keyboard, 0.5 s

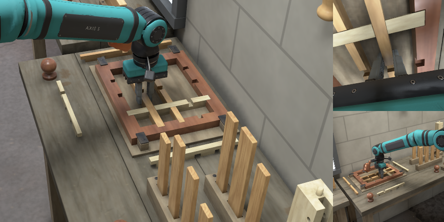R -12 934 1210, 0 100 0, -93 0 -36, 19. Camera 1662, 3 63 78, 100 -5 0

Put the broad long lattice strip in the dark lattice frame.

> d1 f2 z14
